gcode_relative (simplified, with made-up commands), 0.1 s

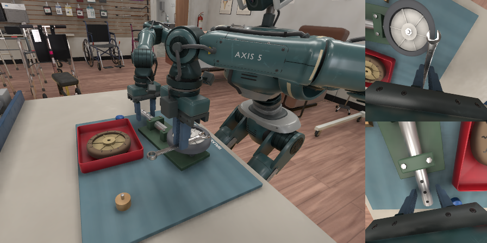R 459 -90 43, 0 -1 -100, 98 20 0, 48. L 473 221 127, 0 0 -100, -15 99 0, 12. Base. Camera 649 541 382, -42 -76 -48, -89 46 5

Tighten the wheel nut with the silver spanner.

T1 G91 G1 X0.4 Y1.6 Z13.2
T2 G91 G1 X-13.4 Y15.0 Z0.9 A0.0 B-0.5 C-2.0 S0.0
